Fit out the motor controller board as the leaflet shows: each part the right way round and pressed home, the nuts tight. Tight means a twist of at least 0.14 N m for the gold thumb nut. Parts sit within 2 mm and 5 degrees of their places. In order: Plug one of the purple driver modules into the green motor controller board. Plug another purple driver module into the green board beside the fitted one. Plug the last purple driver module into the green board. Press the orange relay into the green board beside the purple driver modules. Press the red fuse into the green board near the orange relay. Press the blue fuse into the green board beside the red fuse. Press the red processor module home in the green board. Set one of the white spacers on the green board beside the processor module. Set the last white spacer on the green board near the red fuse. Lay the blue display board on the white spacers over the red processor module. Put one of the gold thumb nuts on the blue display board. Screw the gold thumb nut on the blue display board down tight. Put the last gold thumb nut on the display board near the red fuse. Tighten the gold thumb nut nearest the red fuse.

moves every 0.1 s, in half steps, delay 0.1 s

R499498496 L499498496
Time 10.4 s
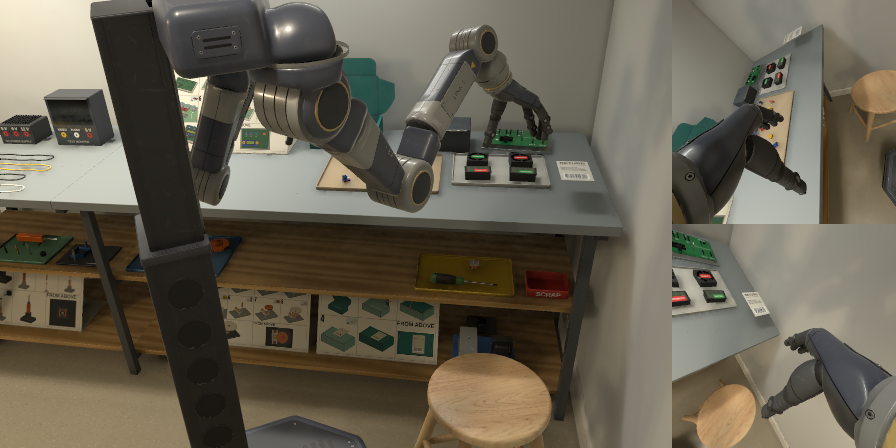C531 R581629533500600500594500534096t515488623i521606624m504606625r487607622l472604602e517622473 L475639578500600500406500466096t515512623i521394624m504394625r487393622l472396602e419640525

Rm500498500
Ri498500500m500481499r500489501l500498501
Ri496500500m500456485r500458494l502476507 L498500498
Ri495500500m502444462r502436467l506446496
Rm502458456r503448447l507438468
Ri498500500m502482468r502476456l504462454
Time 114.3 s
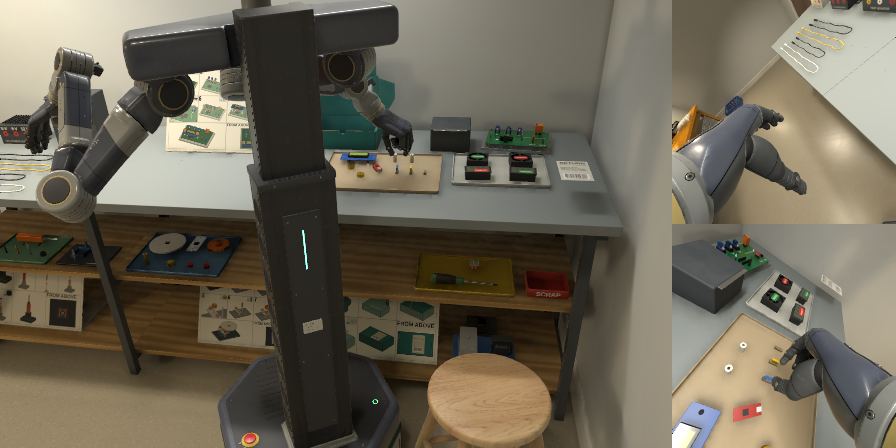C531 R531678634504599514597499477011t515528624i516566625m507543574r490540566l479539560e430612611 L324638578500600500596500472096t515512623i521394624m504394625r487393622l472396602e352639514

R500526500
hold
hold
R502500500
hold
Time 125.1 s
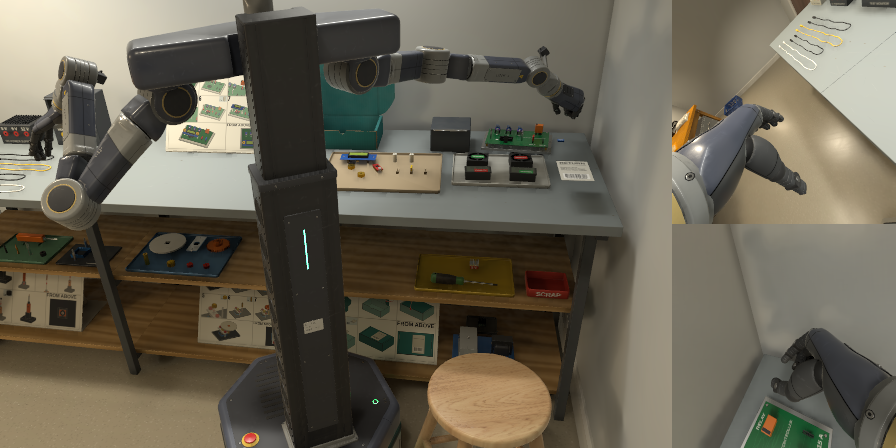C531 R662671676513581557598500478016t516526624i514570625m507543574r490540566l479539559e554617638 L324644578500600500596501472096t515512623i521394624m504394625r487393622l472396602e352644514

R500546498e502546498 L500546498e504544499
R499536496e502540500 L498538498e500540500
R499530496e500536500 L498534498e498536500
R500532498e500534500 L500534498e498534500
R500526498e500530502 L499528496e492530500
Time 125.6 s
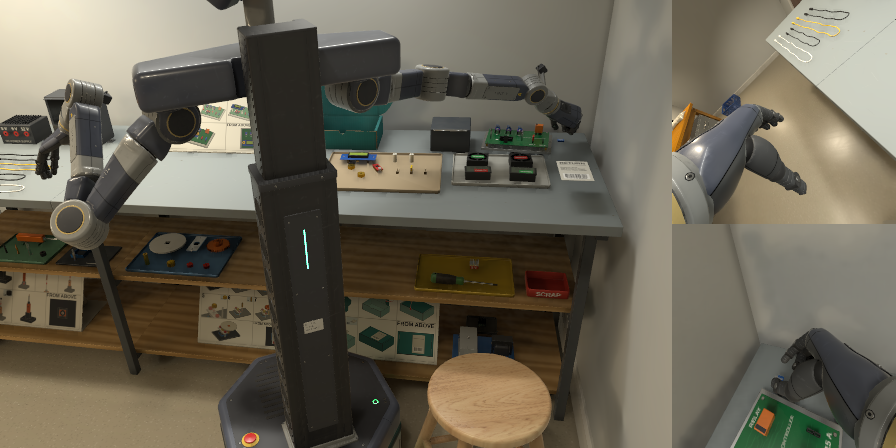C531 R662683676513581557598500478016t516526624i514570625m507543574r490540566l479539559e554629637 L324656579500600500596501472096t515512623i521394624m504394625r487393622l472396602e353657513

R500512498e499520504 L499514496e488516503
Rt499501500
hold
hold
hold
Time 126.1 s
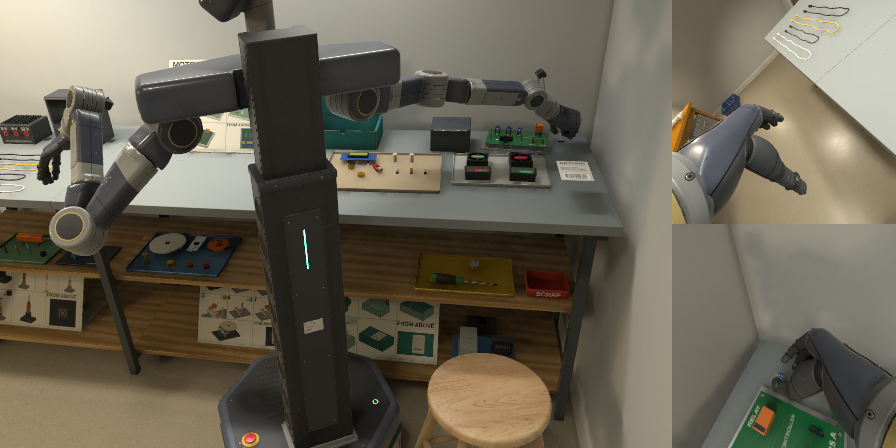C531 R662685676513581557598500478015t515527624i514570625m507543574r490540566l479539559e554634638 L324659578500600500596500472096t515512623i521394624m504394625r487393622l472396602e352661514

hold
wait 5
R500504498
R502510500
R502514500502498500500 L500500498
R500514498
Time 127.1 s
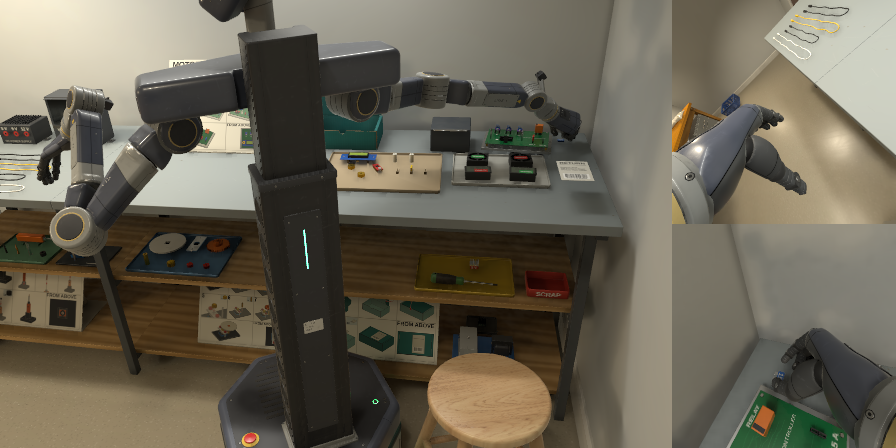C531 R662687676513581557598500478015t515527624i514570625m507543574r490540566l479539559e554635637 L324659578500600500596501472096t515512623i521394624m504394625r487393622l472396602e352661514

R500512498
R500508498
R500508498
R500506498
R500504498
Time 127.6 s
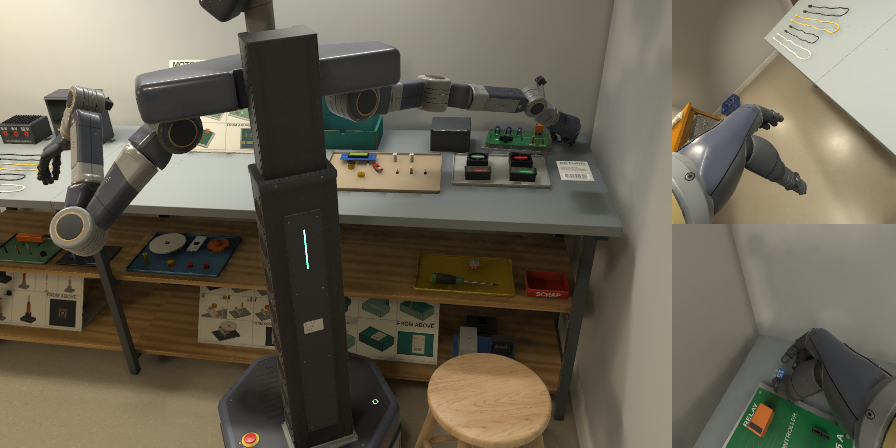C531 R662691676513581558598500479015t515527624i514570625m507543574r490540566l479539559e555636636 L324659578500600500596501472096t515512623i521394624m504394625r487393622l472396602e352661514

Rt500501500i496499499
R498504498t500506498i498494498m500500499r500500499
Rt501512497i500488497m500500497r500500497l500500497
R500504498t501516495i501484495
Rt501514496i501486496m500500497r500500497
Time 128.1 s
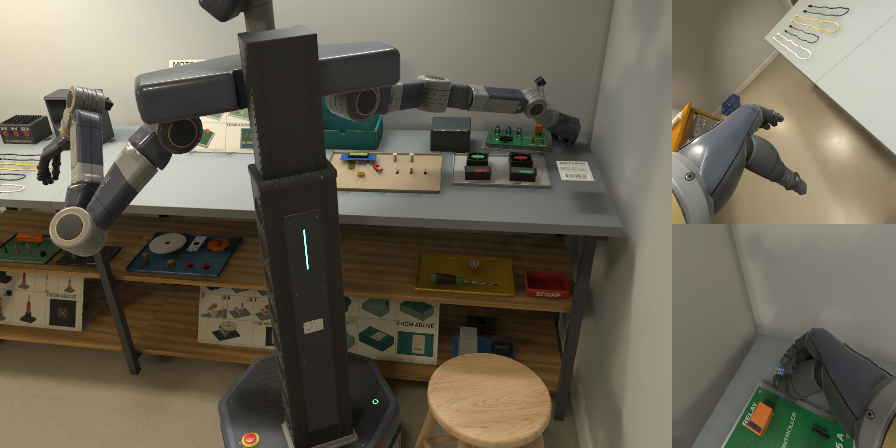C531 R662691676513580558598500479004t516534622i515563624m507543572r490540564l479539558e555637636 L324659578500600500596501472096t515512623i521394624m504394625r487393622l472396602e352661514

Rt499504499i499496499m500500497r500500497l501501498
Rt498495502i498505502m500500497l501501498
Rt498493502i498506502m500500497r500500497l500501498
Rt498492502r500501498
Rt498492502i499503501r500501499
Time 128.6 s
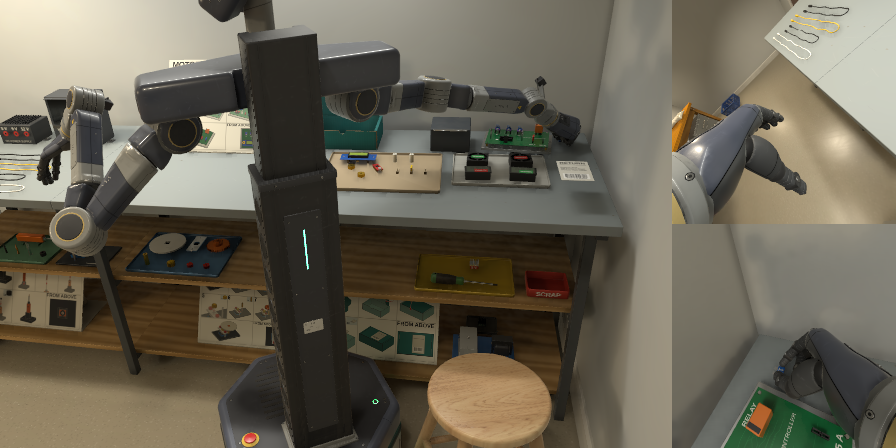C531 R662691676513580558598500479003t517535623i515563624m507543568r490540560l479541554e555637636 L324659578500600500596500472096t515512623i521394624m504394625r487393622l472396602e352661514

R497502497t499498501m500500502r500501501l500499502
R497502495t499496501i500502501r500500503
R498502490t499496501i500502501m499500503l501499503
R497502486m499500503r500500503
R497502484
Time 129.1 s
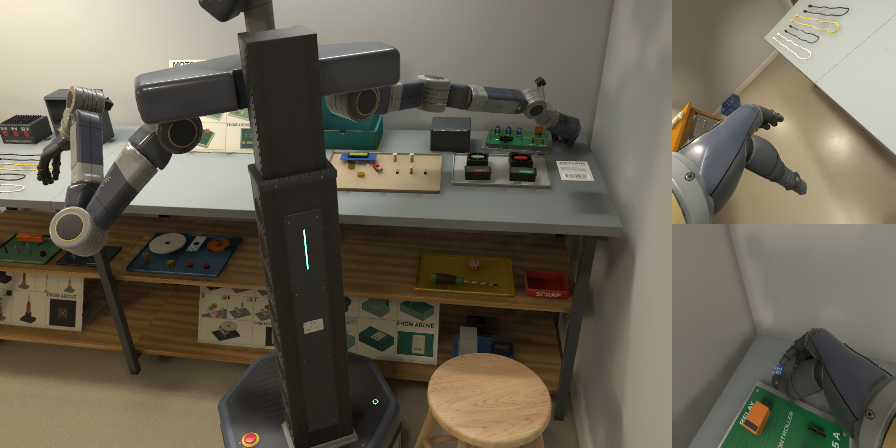C531 R662691675513580558598499479009t517530624i516564625m506543570r490541563l479540557e554637636 L324659578500600500596500472096t515512623i521394624m504394625r487393622l472396602e352661514

R497502484m500500502l500500501
R497502484
R497504486
R498504490
R498502492
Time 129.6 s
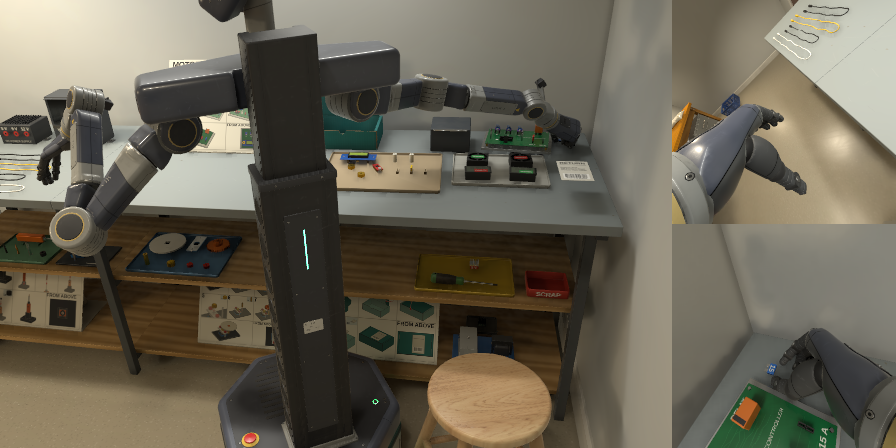C531 R661691672513580558598500479010t517529625i516565625m506543572r490541564l479539558e553636638 L324659578500600500596500472096t515512623i521394624m504394625r487393622l472396602e352661514

hold
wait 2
R499498496
R500494498
R502490502
R503488505t499498500i499501500m500500502r500500502l500500502
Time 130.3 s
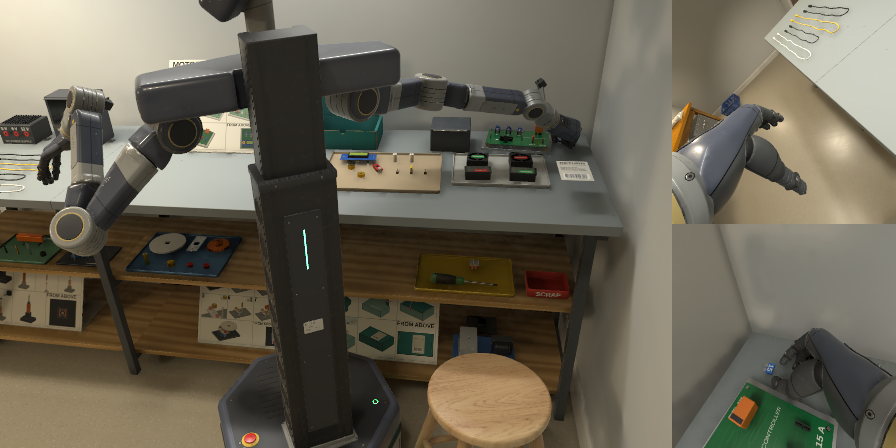C531 R661691672513581558598500479011t516528625i515566626m506543572r490541564l479539558e553636638 L324659578500600500596501472096t515512623i521394624m504394625r487393622l472396602e352661514

R502490508
R502494510i500501500
R504498509r500499501
R502500508
R501502504
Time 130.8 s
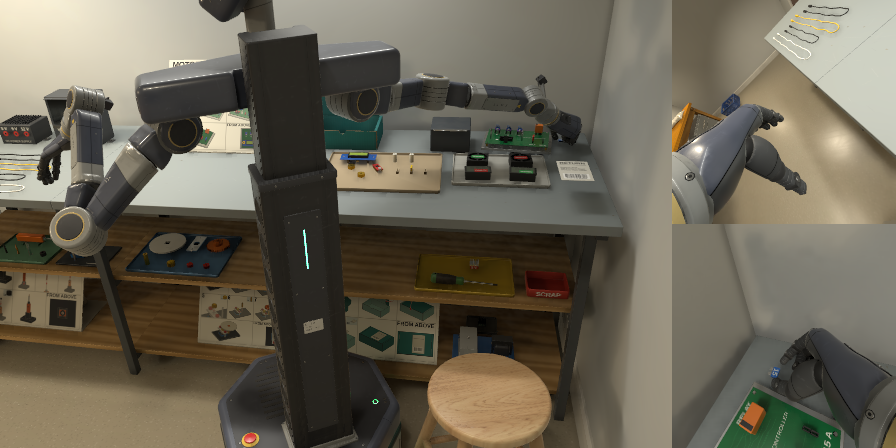C531 R662689674513581558598500479013t515527625i515567626m506543574r490541566l478539560e554636637 L324659578500600500596501472096t515512623i521394624m504394625r487393622l472396602e352661514

R500504500
R500504498
R500506498
R499506496
R500504498
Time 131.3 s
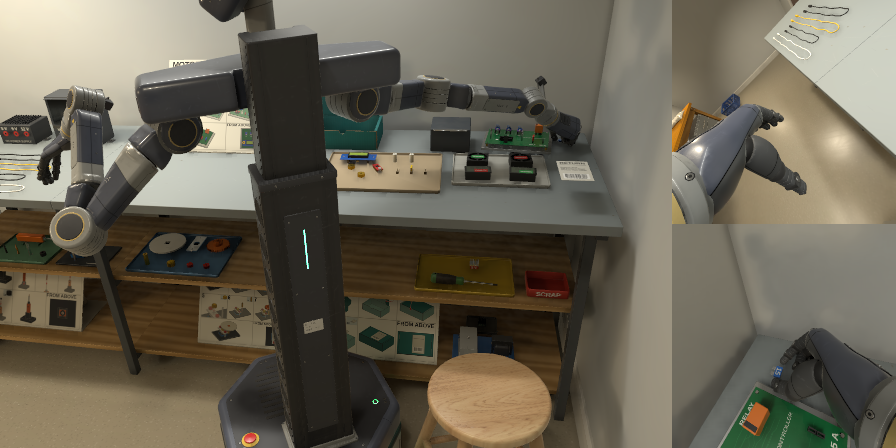C531 R662691675513581558598500479014t515527625i515567626m506543574r490540567l478539560e554637636 L324659578500600500596501472096t515512623i521394624m504394625r487393622l472396602e352661514

hold
hold
Rt498501500
Ri499500500
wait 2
R500504500499498504500t498506500i500494500
R500504500499498506500t499506500
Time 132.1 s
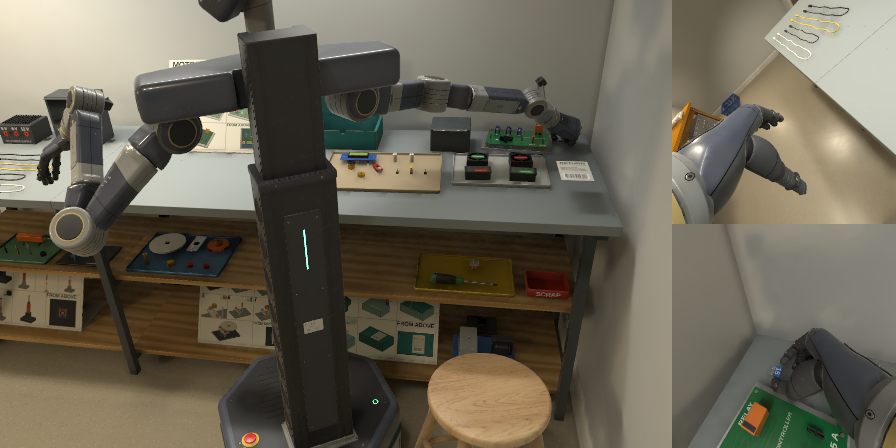C531 R662691675513580558598500479014t516527625i515567626m506543574r490540567l478539560e555637636 L324659578500600500596500472096t515512623i521394624m504394625r487393622l472396602e352661514

R498506500501500504500t500506500i501494500
Rt500506500i501493500
Rt500506500i501493500
Rt500502499i500497499
Rt500505498i501493498m500500499r500500499l500500499
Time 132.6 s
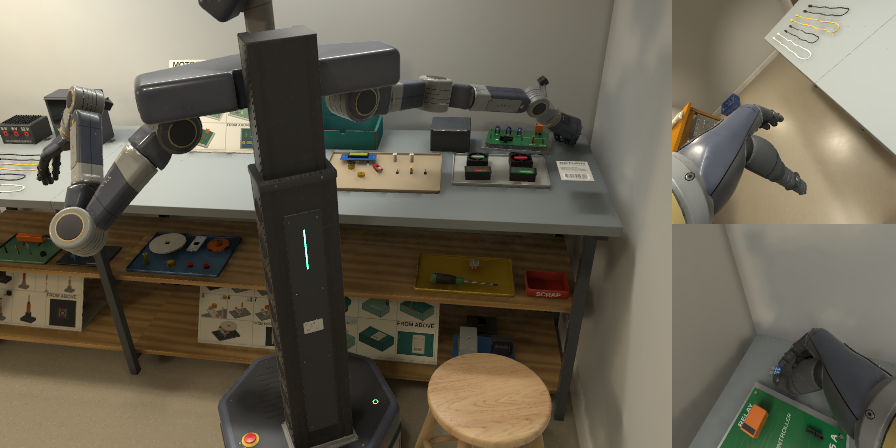C531 R662691675511581558598502479003t515534625i516561627m506543574r490540567l478539560e556636635 L324659578500600500596500472096t515512623i521394624m504394625r487393622l472396602e352661514

R498506500t500508497i501491497m500500497r500500497l501500497
hold
Rm500500497r500500497
Rm500500497r500500497l500500498
Rm500500497r500500497l500500498
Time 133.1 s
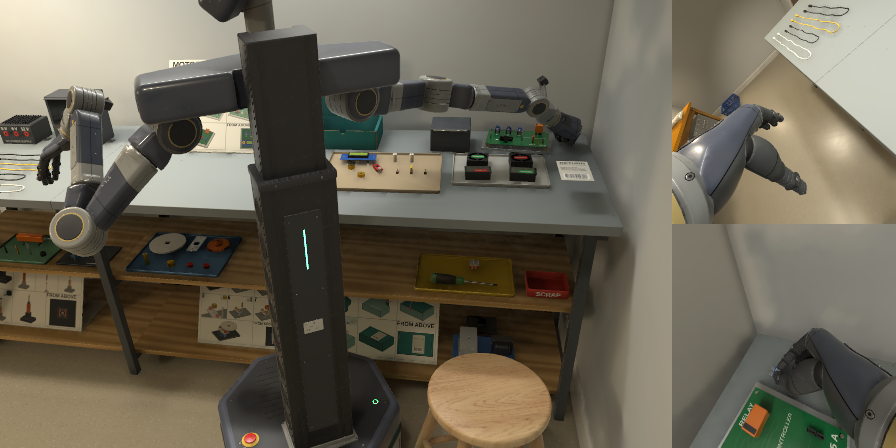C531 R662691675511581558598502479000t516538624i517555625m506543571r490540563l479539557e556636635 L324659578500600500596500472096t515512623i521394624m504394625r487393622l472396602e352661514

Rm500500497r500500497l500500498
Rm500500497r500500497l500501498
hold
Rm500501498r500501498l500501498
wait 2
R498502500m500500499r499501499
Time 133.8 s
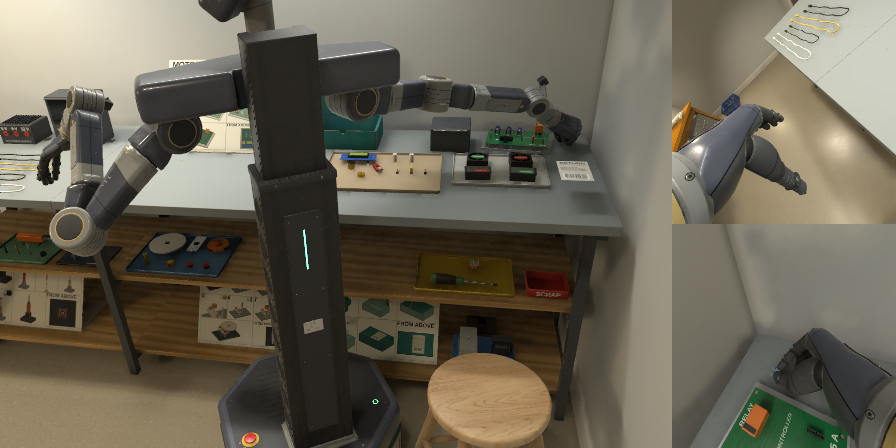C531 R662691675511581558598502479000t516538624i517555625m506544566r491541558l478541553e556636635 L324659578500600500596500472096t515512623i521394624m504394625r487393622l472396602e352661514

R498500500
R498496500
R498492498
R500486498t500502499i500498499r500501500
R500484498i500499499m500500501r500501501l500500501
R500484498t500502500m500500502r500500502
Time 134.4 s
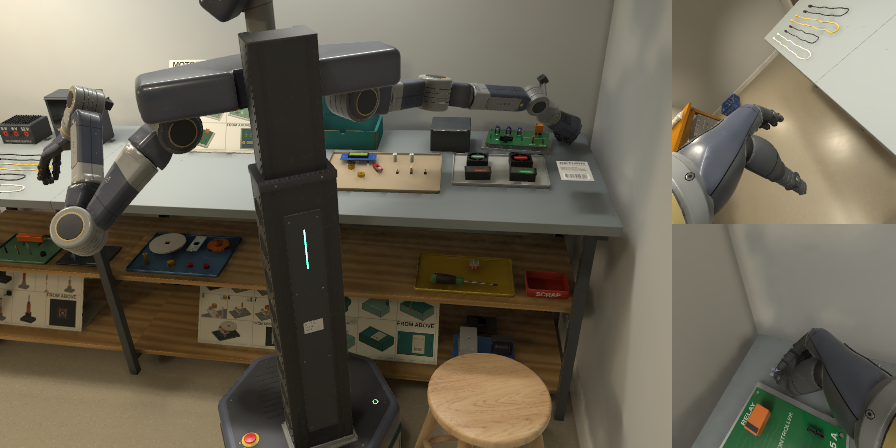C531 R662689675510581558598503479000t515538624i516555625m506544565r490541558l478541553e555636635 L324659578500600500596501472096t515512623i521394624m504394625r487393622l472396602e352661514

R500484498l501499502
R500486498m500500502
R500488498r500500501
R500492498
R500494498
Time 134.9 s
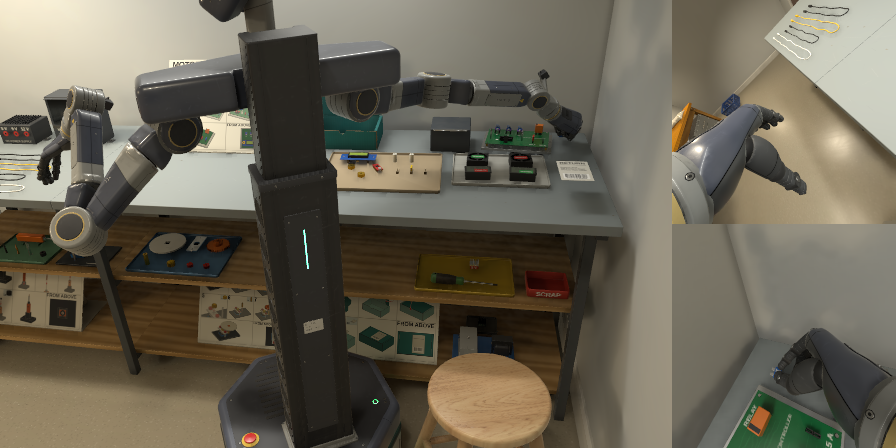C531 R662686675510581558598502479000t515538624i516556624m506544567r490541560l479540555e555634636 L324659578500600500596501472096t515512623i521394624m504394625r487393622l472396602e352661514

hold
hold
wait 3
R500490498
R498480498
R492462500e494474518
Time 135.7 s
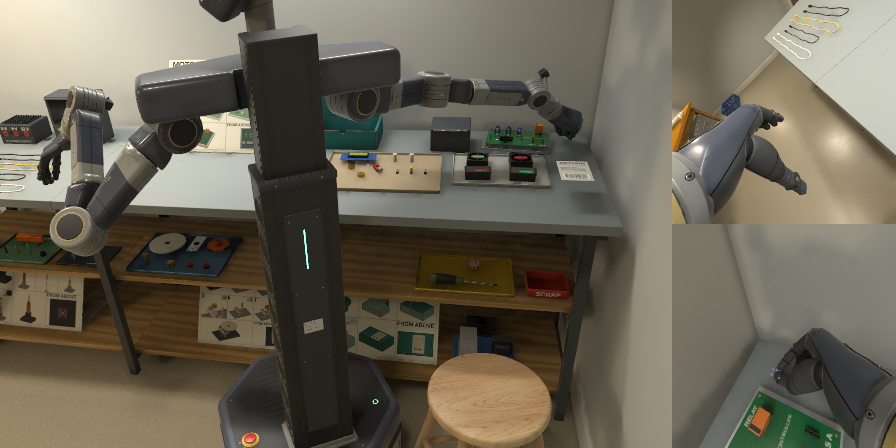C531 R662685675510581558598503479000t515538624i516556624m506544568r490541560l479540555e555634637 L324659578500600500596501472096t515512623i521394624m504394625r487393622l472396602e352661514

R484448503
R459448509
R434458516502502500500
R419472522
R412486521502502498500
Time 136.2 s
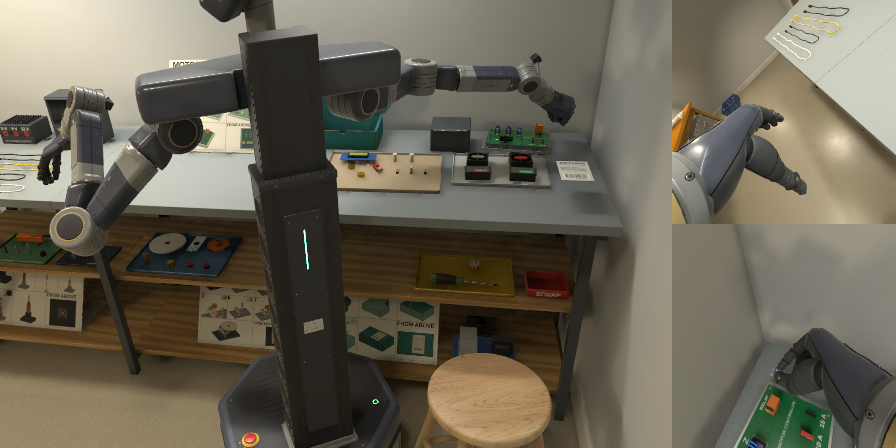C531 R654674678511580559598502478000t515538624i516556624m506544568r490541560l479540555e545627647 L324659578499600500596501472096t515512623i521394624m504394625r487393622l472396602e352661514

R412496521502502498500t500502499i500498500e406496547
R414502521502502500500t500503499i500497500e414496537
R424508518500502500500i501496499m500500499r500500499l500501499e422500527
R436512516500502500500t501504498i501495498m500500498r500501498
R454516512l500501498
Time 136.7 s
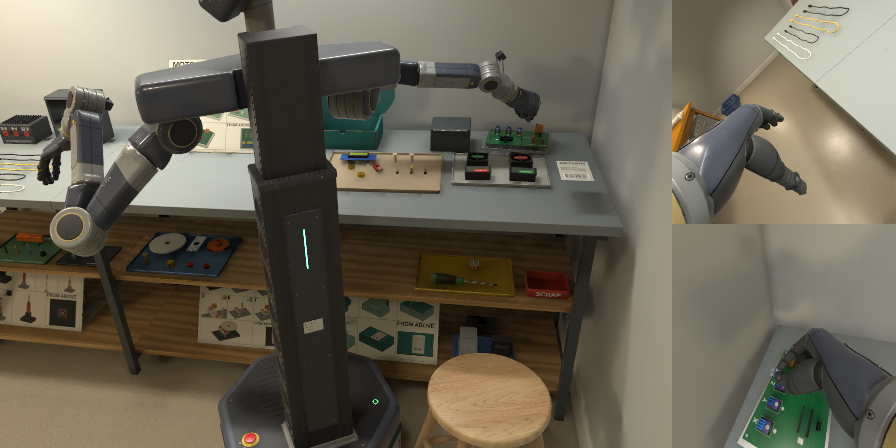C531 R631672684514579560597501476000t515538624i516555625m506544568r490541560l479540555e521626659 L324659578500600500596501472096t515512623i521394624m504394625r487393622l472396602e352661514

R469522507t501502499i500498499l500500499
R484520501t500502500i500499500
R496514499m500500501r500499501l500499501
hold
Rm500500502r500500502
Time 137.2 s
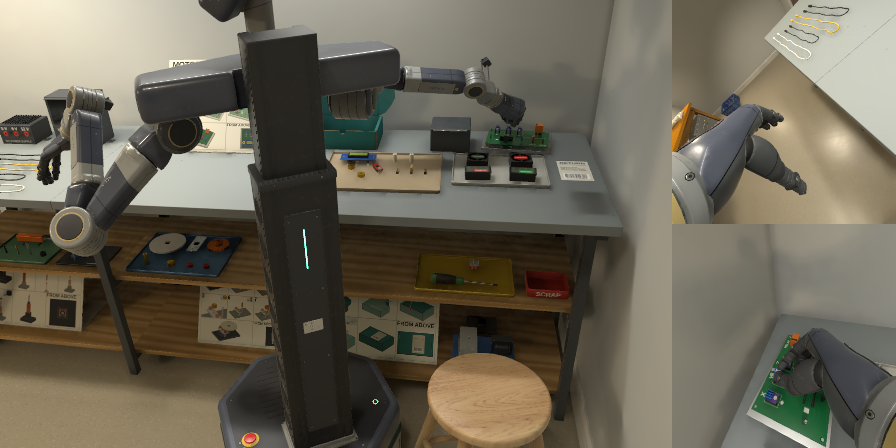C531 R623677686514579560597501476000t515538624i516555625m507544566r490542559l478541553e513629660 L324659578500600500596501472096t515512623i521394624m504394625r487393622l472396602e352661513

Rr500500501l501500501
hold
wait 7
R502502498500502500500
R502506500500506502500
R502506500
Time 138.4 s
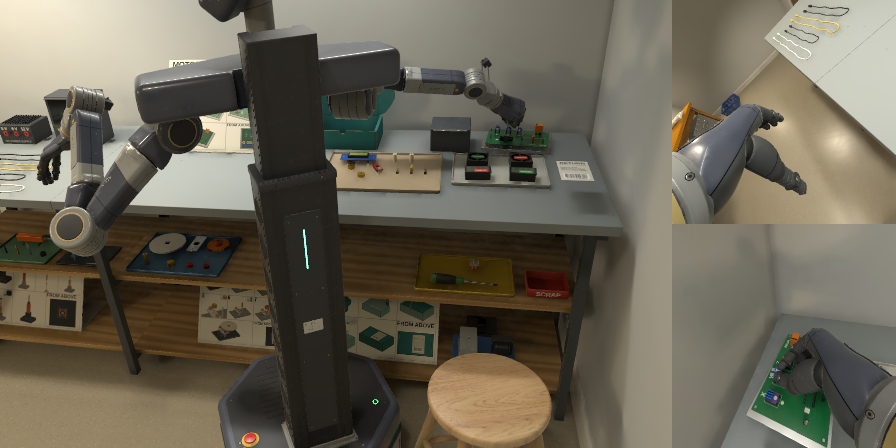C531 R624678686515579559597501475000t515538624i516555625m507544568r490541560l479540555e513629660 L324659578500600500596500472096t515512623i521394624m504394625r487393622l472396602e352661513

R500504498
R500504498
R500502498
hold
hold
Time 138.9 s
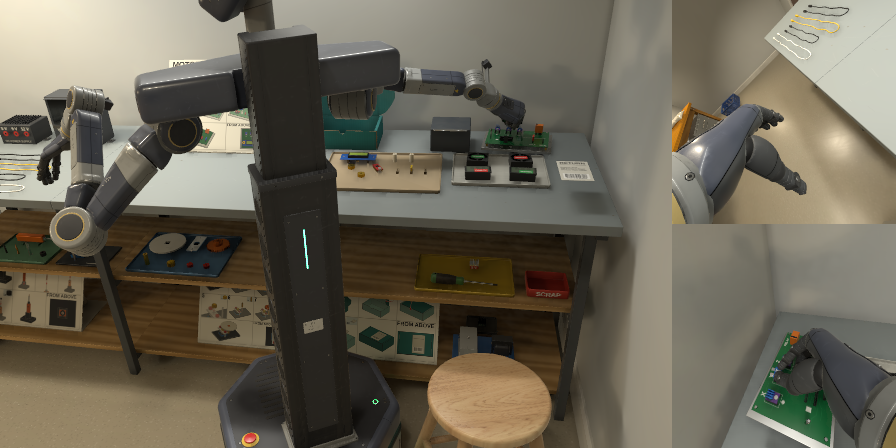C531 R624679686515579559596502473000t515538624i516555625m507544568r490541560l479540555e513630660 L324659578500600500596500472096t515512623i521394624m504394625r487393622l472396602e352661513

hold
hold
hold
R502500498
hold
hold
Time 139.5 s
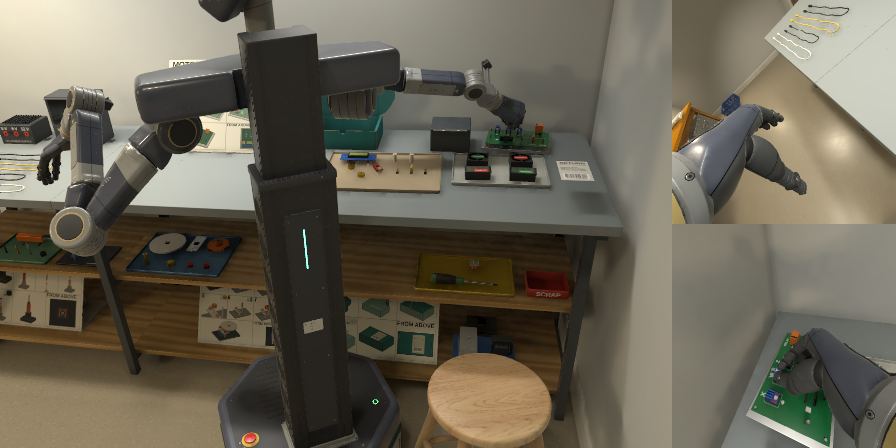C531 R624679686515579559596502473000t515538624i516555625m507544568r490541560l479540555e513630660 L324659578500600500596500472096t515512623i521394624m504394625r487393622l472396602e352661513

hold
Rt500500499i500500499m500499501r500500501l500500501
Rt500495500i499504500m500499503r500500502l500500502
Rt500490501i499509501m500499504r500501503l500498503
R500500498t500489501i499511501m500499504r500501503l501498503
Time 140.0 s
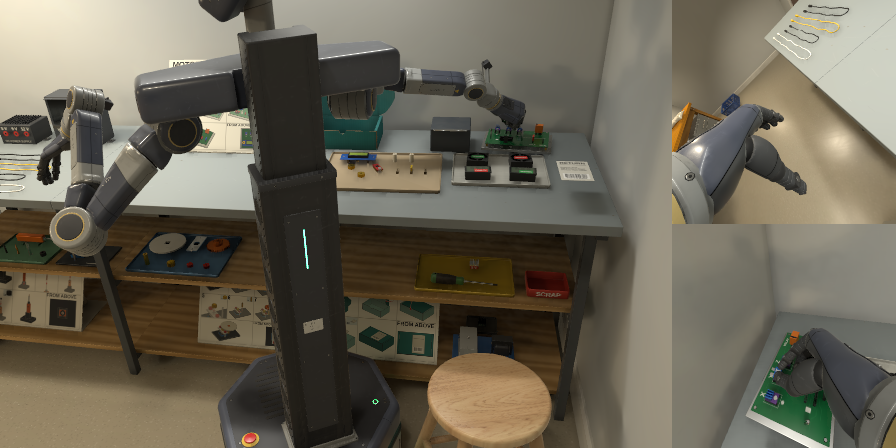C531 R624679686515579559596502473000t515536623i516557625m507543570r490541562l479540556e514630660 L324659578500600500596500472096t515512623i521394624m504394625r487393622l472396602e352661513

Rt499491501m500500502r500500502l500499503
Rt500496500m500500502
Rt500499500r500499501
hold
Rr500499501
Rr500499501
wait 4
R500502500503498497500
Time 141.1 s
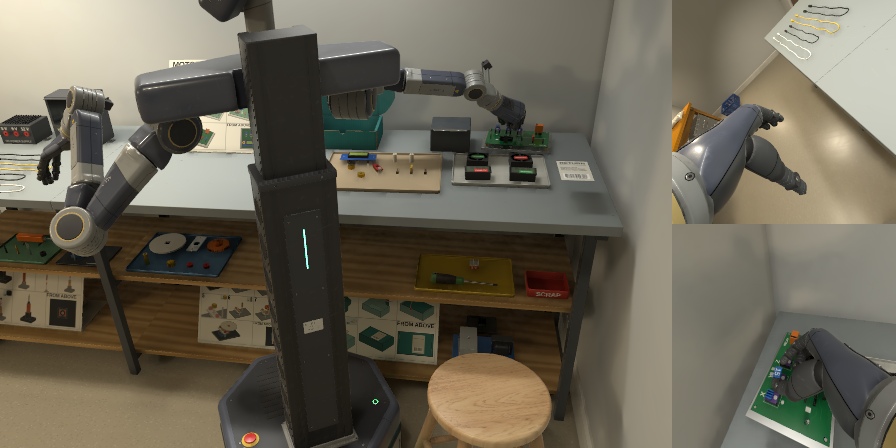C531 R624679686515579559596502473014t515527624i515567625m507543574r490540566l478539559e513630660 L324659578500600500596500472096t515512623i521394624m504394625r487393622l472396602e352661513

R500506500509498496500
R502510500511498496500
R502510500509498494500e500514498
R502506498507498496500
R500506498
